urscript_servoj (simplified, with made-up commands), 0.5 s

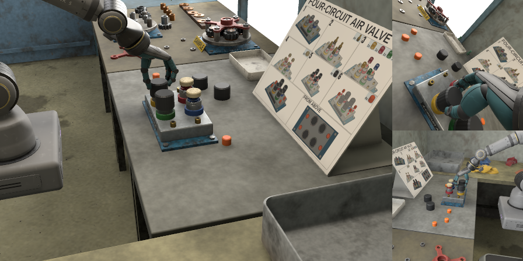R joints -9 -8 -9 129 16 24 -25, 440 36 100, -1 0 -100, 98 22 -1, 38, tips 11 14 104, 20 65 105, 6 65 105. Torso joints 510. Base. Camera 253 -1029 562, 22 84 -49, 96 -27 -2
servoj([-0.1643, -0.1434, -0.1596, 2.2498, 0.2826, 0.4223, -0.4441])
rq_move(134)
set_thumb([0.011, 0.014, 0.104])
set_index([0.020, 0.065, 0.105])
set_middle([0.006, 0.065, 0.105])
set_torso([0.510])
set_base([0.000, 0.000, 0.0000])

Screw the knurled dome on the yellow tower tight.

servoj([0.1655, -0.0835, 0.4373, 2.1841, -0.7031, 0.7190, 1.3434])
rq_move(181)
set_thumb([0.016, 0.046, 0.094])
set_index([0.018, 0.048, 0.102])
set_middle([0.005, 0.048, 0.101])
